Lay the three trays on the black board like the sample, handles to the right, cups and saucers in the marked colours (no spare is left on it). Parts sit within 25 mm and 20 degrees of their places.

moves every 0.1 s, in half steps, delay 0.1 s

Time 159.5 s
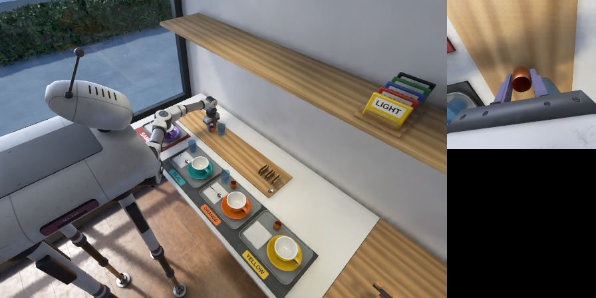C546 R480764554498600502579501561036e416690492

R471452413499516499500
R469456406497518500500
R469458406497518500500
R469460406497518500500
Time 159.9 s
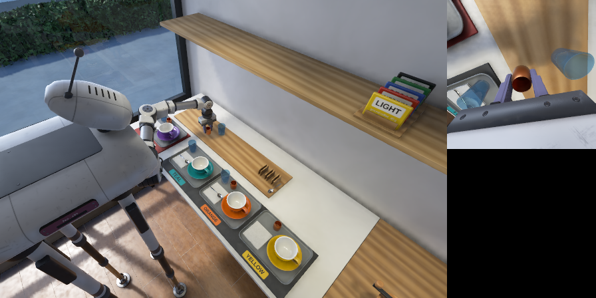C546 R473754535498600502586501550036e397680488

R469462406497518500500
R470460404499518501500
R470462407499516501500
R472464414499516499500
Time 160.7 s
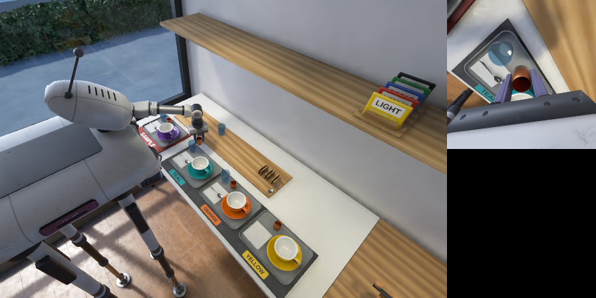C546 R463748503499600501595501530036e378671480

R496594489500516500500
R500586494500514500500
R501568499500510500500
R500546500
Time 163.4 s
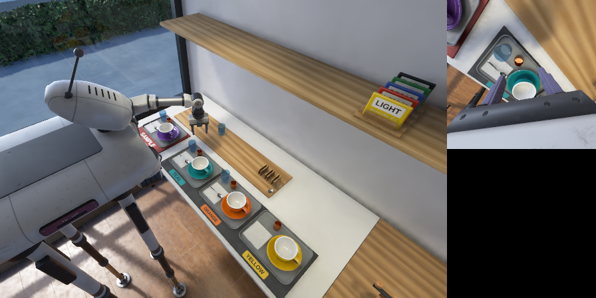C546 R467729508499600501599501515068e382664479

R554530577500522500500
R560538586500526500500
R561540588501528501500
R559542590503528500500
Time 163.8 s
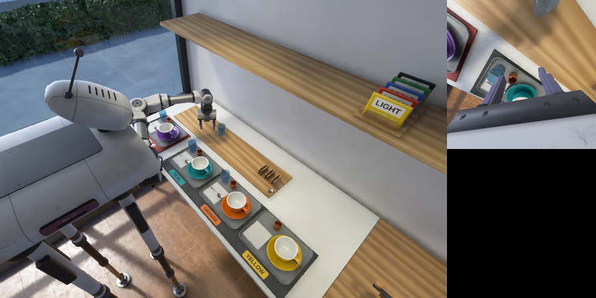C546 R479736526498600500600502497068e398672487

R561542588501528499500
R561542588501528499500
R559540587503528500500
R551538578503526500500
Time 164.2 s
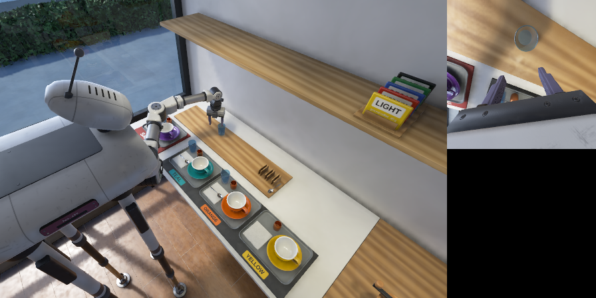C546 R492744545498600500597502476068e420682491

R542530561503520500500
R528520541503512500500
R512510519
hold
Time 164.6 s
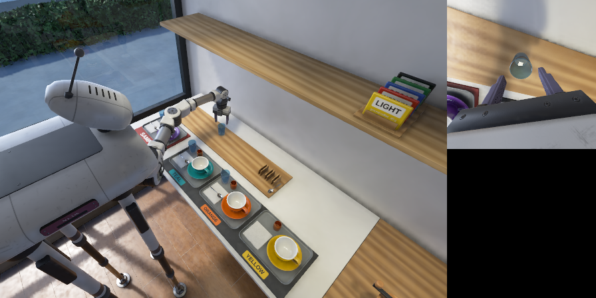C546 R499748554498600501594502467068e434686490

R499500501500500500500
R499500501
hold
hold
hold
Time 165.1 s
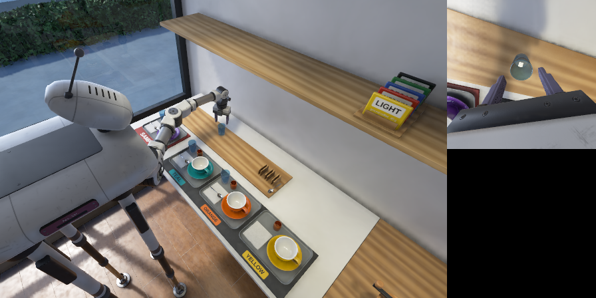C546 R498748554498600501594502467068e434687490

R499530499
R500558497
R500562500
R500548500
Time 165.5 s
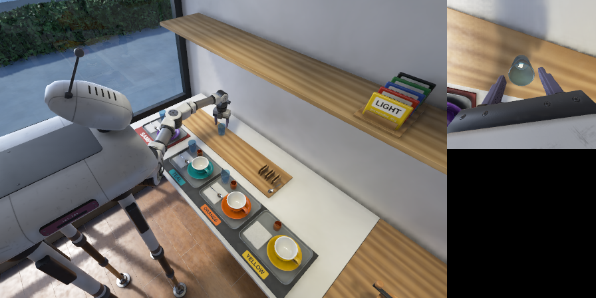C546 R498756554498600501594502467068e434690490

R500526500
hold
hold
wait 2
R500500500500500500479
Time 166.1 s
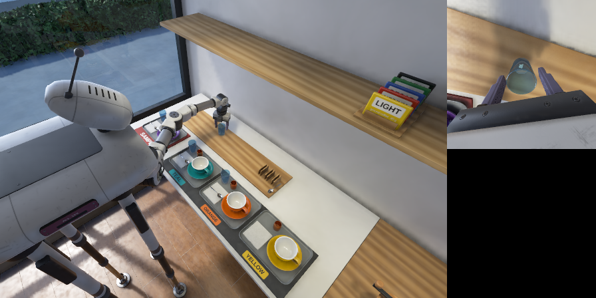C546 R498761554498600501594502467068e434693490

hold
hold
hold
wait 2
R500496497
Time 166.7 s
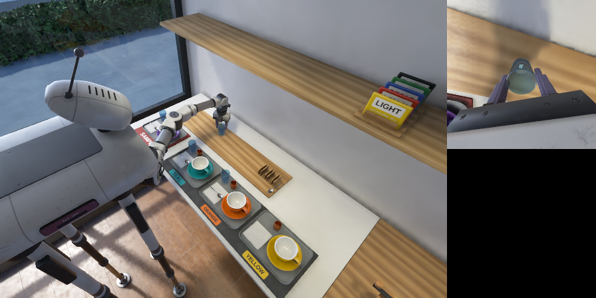C546 R498761554498600501594502467054e434693491

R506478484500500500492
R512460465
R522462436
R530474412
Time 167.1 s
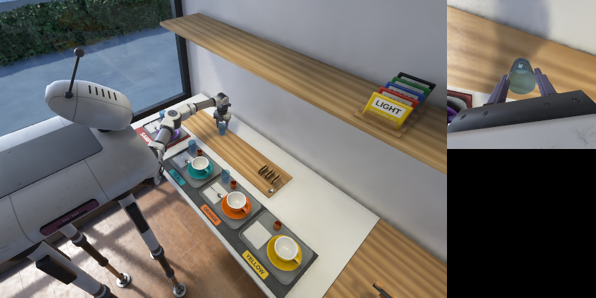C546 R500755548498600501594502467054e429688491

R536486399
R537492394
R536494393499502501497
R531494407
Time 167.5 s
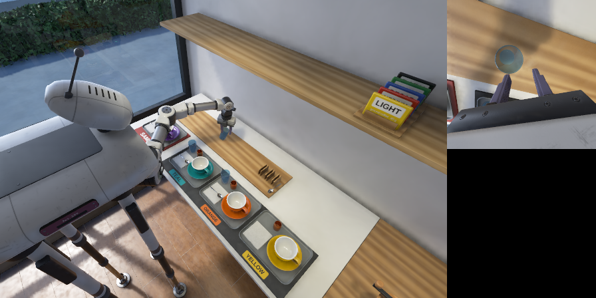C546 R508753526498600502594502467046e425684491

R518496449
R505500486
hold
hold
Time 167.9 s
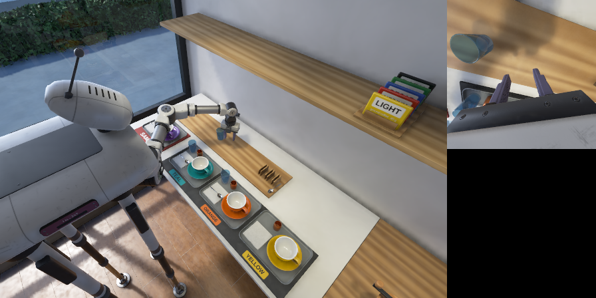C546 R511752517498600502594502466047e425683491

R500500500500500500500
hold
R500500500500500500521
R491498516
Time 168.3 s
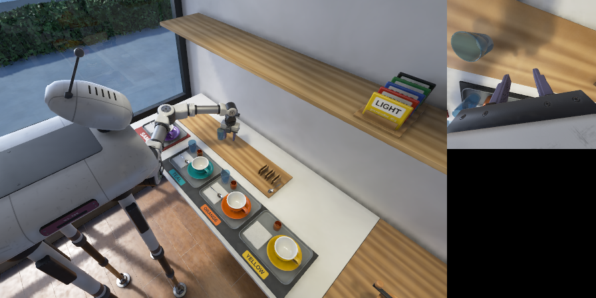C546 R511752517498600501594502466047e425683491

R481494537
R468492557
R462490568
R460490572
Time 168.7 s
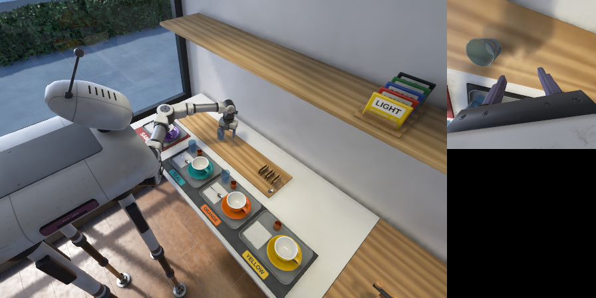C546 R507751524498600501594502466068e424683491

R462490570
R467492559501498499500
R473494546
R483496528500500500500
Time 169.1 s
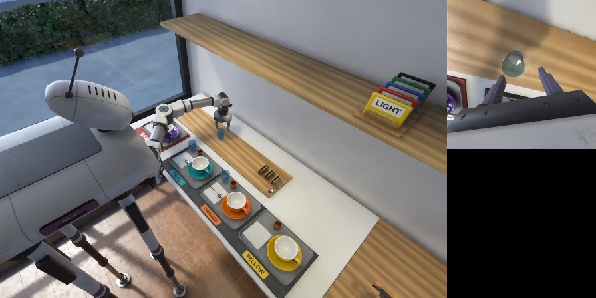C546 R498749540499600501594502467068e422684491

hold
hold
hold
hold
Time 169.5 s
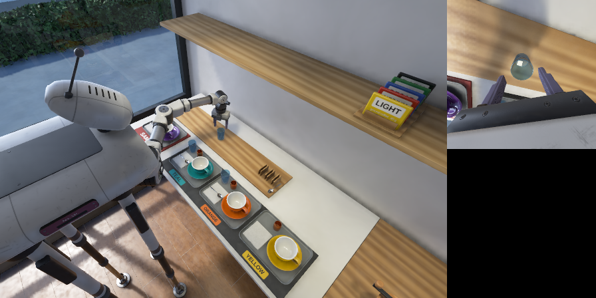C546 R497748542498600501594502466068e422684491

R503530500
R504558498
R501562499
R501546499
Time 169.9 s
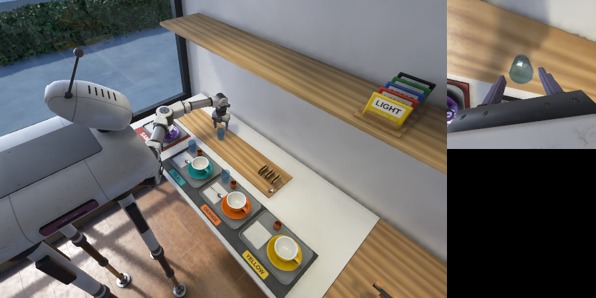C546 R497754542498600501594502466068e423687492

R500524500
hold
hold
hold
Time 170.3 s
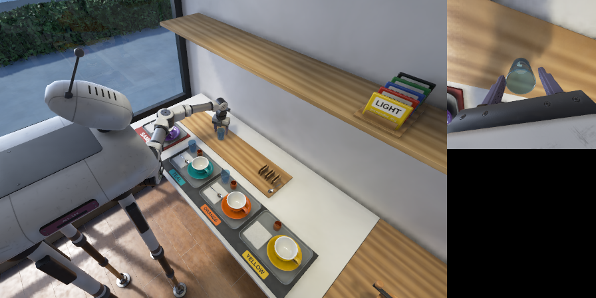C546 R497761542498600501594502466068e423690492

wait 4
R500498500500500500479
hold
R500500500
hold
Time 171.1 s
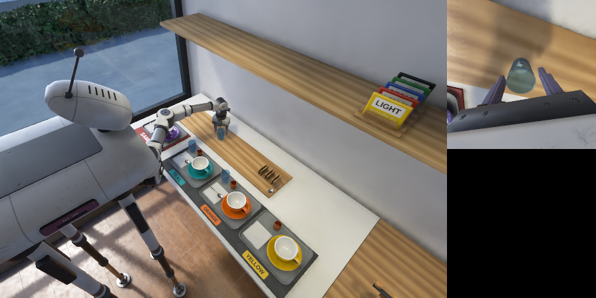C546 R497760542498600501594502466068e423690492

hold
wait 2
R500500500500500500493
R502490491500502500504
R507468477
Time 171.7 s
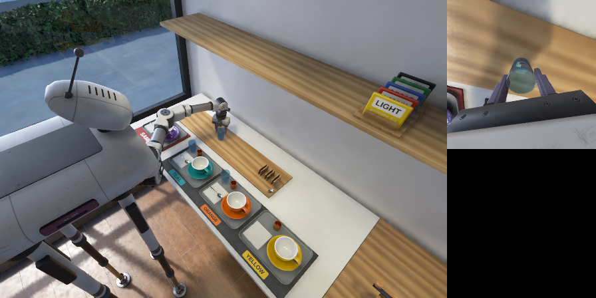C546 R497760541498600501594502466052e422690492

R518458452500504500500
R529468422500508500500
R538480403500510500500
R540488397500510500500
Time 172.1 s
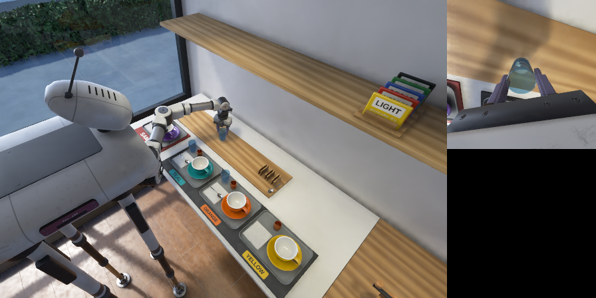C546 R502754529498600502592502462052e420685491

R540492394499510501500
R540494394497510500500
R539494396499510499500
R539494396500510500500
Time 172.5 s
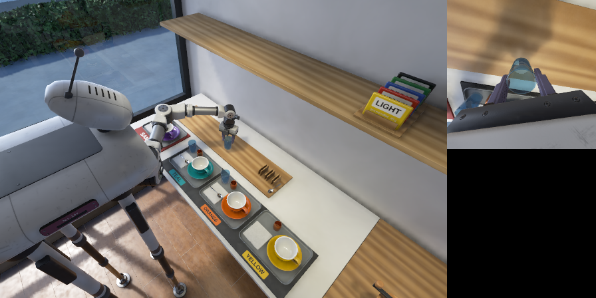C546 R510752509498600501590502456052e422683491

R539494396500510500500
R539494396500510500500
R539494396499510499500
R539494396499510499500
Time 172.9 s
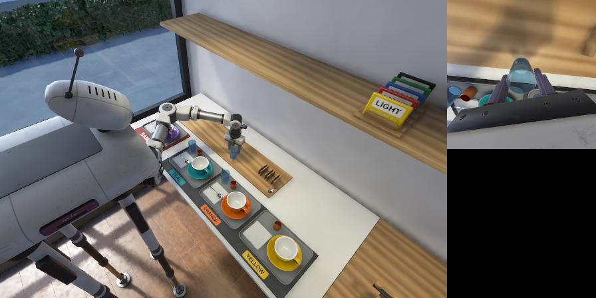C546 R520751483499600502586502449052e432680490

R539494396500510500500
R540494397500510500500
R540494397500510500500
R539494396500510500500
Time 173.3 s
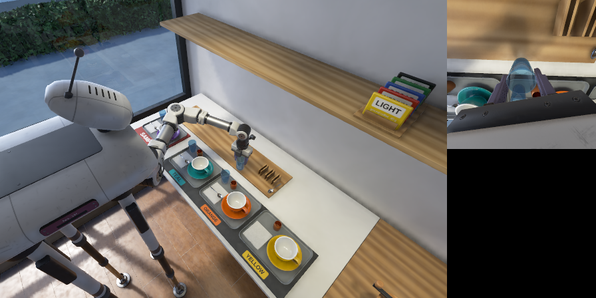C546 R529750461499600502582502442052e445679487

R539492396500510500500
R539492396499508499500
R539494396499508499500
R538494397500510500500
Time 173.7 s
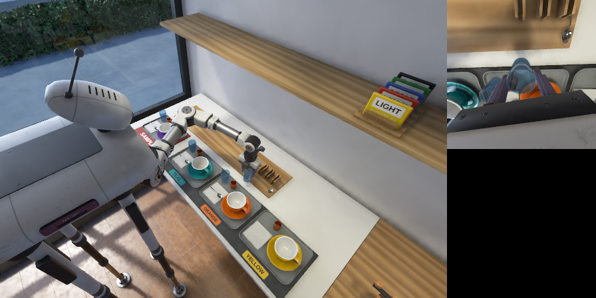C546 R537749438500600502578501437052e460678480

R539494396500510500500
R540494397500510500500
R539494396499510499500
R539494396499510499500
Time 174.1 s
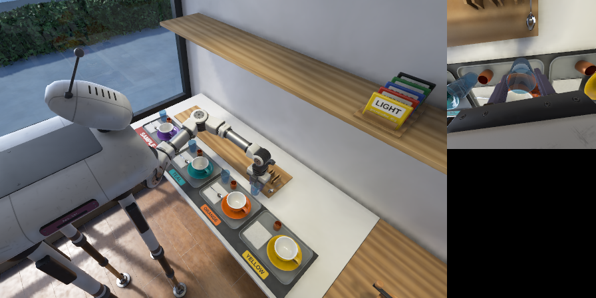C546 R546747416500600502573502431052e477678469

R539502398500510500500
R538514400500510500500
R532534416500508500500
R521556443499508499500
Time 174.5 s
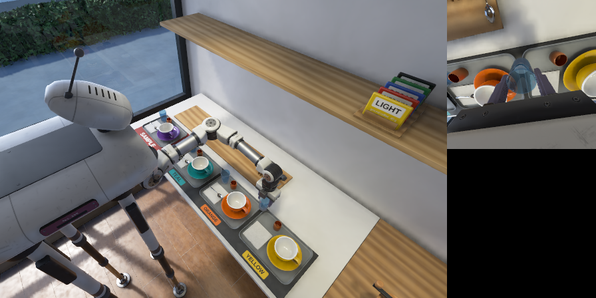C546 R554749394500600502567502426052e491681454

R511560470499506499500
R506546490
R501526499
R499510501
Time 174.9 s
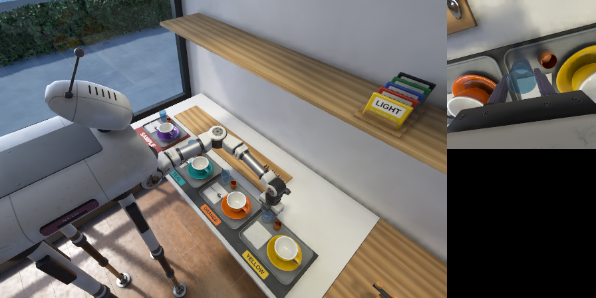C546 R557760388500600502565501424052e494686451

hold
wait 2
R500502500500500500514
hold
hold
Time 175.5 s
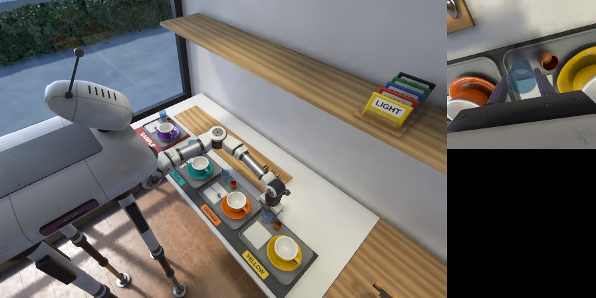C546 R557761388501600501565501424052e493687451

hold
hold
hold
R500496500
R502476504
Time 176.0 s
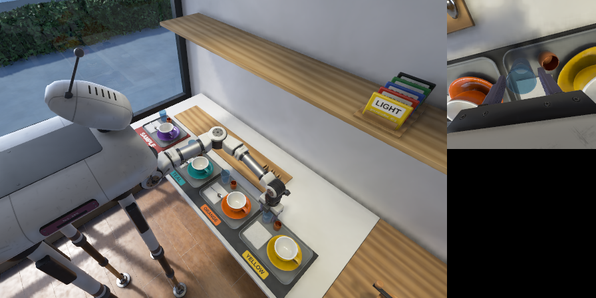C546 R557761388501600502565501424066e493687451

R503456508501502501500
R505450518
R509458524
R505476518
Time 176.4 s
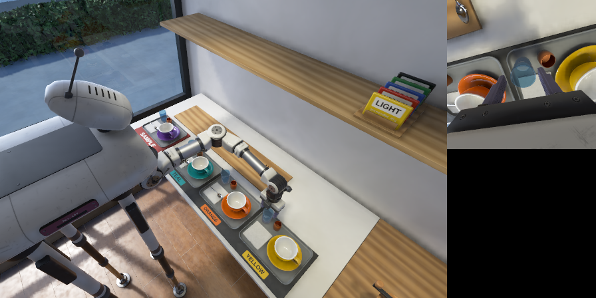C546 R558752391500600502564502423066e492682452

R503492505
hold
hold
hold
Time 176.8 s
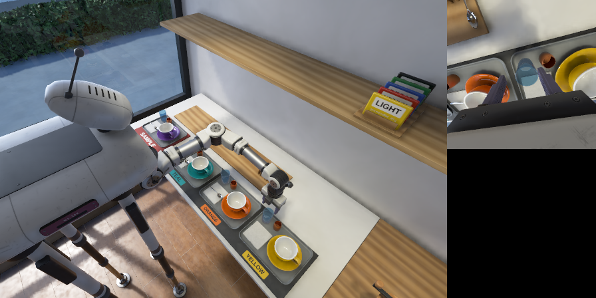C546 R558750392500600502564502423066e492682452

hold
R512502529499500499460
R522506560499502499460
R529508585500502500460
R534510591500502500500
